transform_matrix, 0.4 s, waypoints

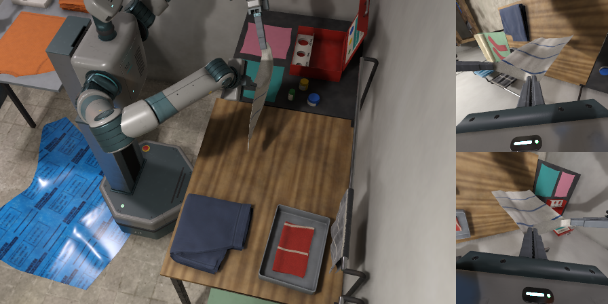R 627 -111 1343, 29 57 -77, -4 81 59, 2. L 627 90 1344, 32 -56 -76, -1 80 -60, 2. Base. Camera 792 -1073 2436, -14 52 -84, 97 23 -2
right matrix: -0.957 -0.038 0.288 0.627 0.139 0.810 0.570 -0.111 -0.255 0.585 -0.770 1.343; gripper: 0.002
left matrix: -0.946 -0.011 0.324 0.627 -0.203 0.800 -0.564 0.090 -0.253 -0.600 -0.759 1.344; gripper: 0.002
base: 0.000 0.000 0.000

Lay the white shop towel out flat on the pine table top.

right matrix: -0.932 -0.097 0.349 0.772 0.132 0.808 0.575 -0.083 -0.338 0.582 -0.740 1.292; gripper: 0.005
left matrix: -0.917 0.036 0.396 0.770 -0.213 0.796 -0.567 0.119 -0.336 -0.605 -0.722 1.293; gripper: 0.005
base: 0.000 0.000 0.001
